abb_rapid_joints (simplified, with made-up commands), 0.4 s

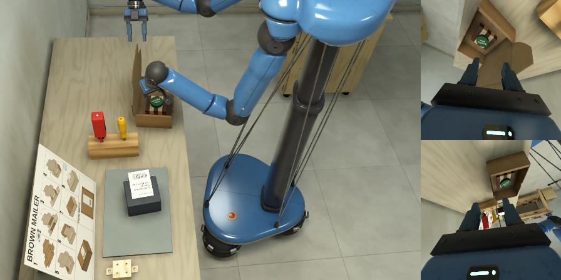R joints 8 40 60 38 -112 -95, 619 -168 226, -16 60 -79, -99 -15 8, 50. L joints 0 6 115 27 -107 -41, 490 119 222, 20 -44 -88, 80 58 -11, 50. Torso joints 835. Base. Camera 184 1304 1463, 3 -62 -78, -99 -14 7
T_ROB_R: MoveAbsJ [8.5,39.8,60.1,37.8,-111.9,-94.6], v10, fine, tool0;
T_ROB_R: g_MoveTo 50.3;
T_ROB_L: MoveAbsJ [0.2,6.2,115.4,27.4,-107.0,-41.0], v10, fine, tool0;
T_ROB_L: g_MoveTo 50.1;
Set_torso [835.3];
Set_base [0.0,0.0,0.0];

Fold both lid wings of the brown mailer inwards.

T_ROB_R: MoveAbsJ [8.5,39.9,59.8,37.8,-111.8,-94.7], v10, fine, tool0;
T_ROB_L: MoveAbsJ [13.6,18.8,95.2,39.6,-111.6,-74.6], v300, fine, tool0;
Set_base [0.1,0.1,0.0];
